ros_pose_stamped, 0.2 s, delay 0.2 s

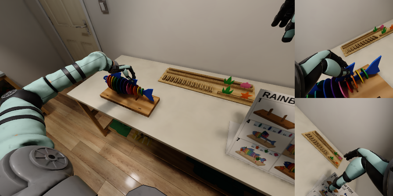R 522 -58 1233, 0 0 -100, 100 0 0, 81, tips 13 -11 103, 18 88 105, 3 89 106. L 551 397 947, 5 -40 -91, -100 -4 -4, 1, tips 12 -33 105, 18 -46 106, 3 -47 105. Base. Head 30 37. Camera 161 45 1324, 57 40 -72, 49 -87 -9
right_pose: {position: {x: 0.5218, y: -0.0582, z: 1.2326}, orientation: {x: -0.708, y: -0.706, z: 0.000, w: 0.001}}
right_gripper: {position: 0.0806}
right_thumb: {thumb_x: 0.0127, thumb_y: -0.0107, thumb_z: 0.1032}
right_index: {index_x: 0.0179, index_y: 0.0881, index_z: 0.1046}
right_middle: {middle_x: 0.0030, middle_y: 0.0892, middle_z: 0.1057}
left_pose: {position: {x: 0.5514, y: 0.3967, z: 0.9471}, orientation: {x: 0.702, y: -0.681, z: 0.164, w: 0.129}}
left_gripper: {position: 0.0007}
left_thumb: {thumb_x: 0.0123, thumb_y: -0.0330, thumb_z: 0.1050}
left_index: {index_x: 0.0176, index_y: -0.0459, index_z: 0.1055}
left_middle: {middle_x: 0.0034, middle_y: -0.0467, middle_z: 0.1055}
base: {forward: 0.0000, left: 0.0000, turn_left: 0.000}
head: {pan: 0.523, tilt: 0.647}

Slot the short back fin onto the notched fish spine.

right_pose: {position: {x: 0.5217, y: -0.0582, z: 1.2327}, orientation: {x: -0.708, y: -0.706, z: 0.000, w: 0.001}}
right_thumb: {thumb_x: 0.0126, thumb_y: -0.0106, thumb_z: 0.1027}
right_index: {index_x: 0.0179, index_y: 0.0891, index_z: 0.1045}
right_middle: {middle_x: 0.0031, middle_y: 0.0885, middle_z: 0.1056}
left_pose: {position: {x: 0.5513, y: 0.3973, z: 0.9321}, orientation: {x: 0.702, y: -0.681, z: 0.163, w: 0.128}}
left_gripper: {position: 0.0004}
left_thumb: {thumb_x: 0.0143, thumb_y: -0.0380, thumb_z: 0.1030}
left_index: {index_x: 0.0173, index_y: -0.0423, index_z: 0.1042}
left_middle: {middle_x: 0.0034, middle_y: -0.0450, middle_z: 0.1047}
